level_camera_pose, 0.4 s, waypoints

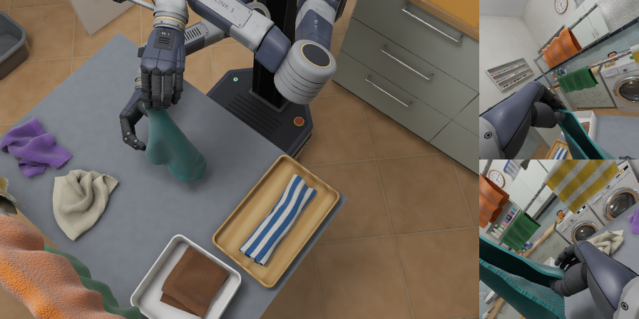R -222 918 421, 50 11 -86, -87 0 -50, 28, tips 15 24 125, 21 67 125, 4 67 125, -13 67 122, -28 68 109. L -170 703 404, -17 81 -56, 1 57 82, 0, tips 15 -41 125, 22 -52 126, 3 -51 126, -12 -47 121, -28 -49 110. Base. Camera 1099, 0 93 37, 100 0 0
R445729355550511414413500450028t500500500i500500500m500500500r500500500l500500500 L458676351483581444501557582000t500500500i500500500m500500500r500500500l500500500 B500500500

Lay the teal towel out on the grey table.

R445729356550511414413500450013t500508500i500492500m500492500r500492500l500492500 L457676351t504470485i497519491m501510495
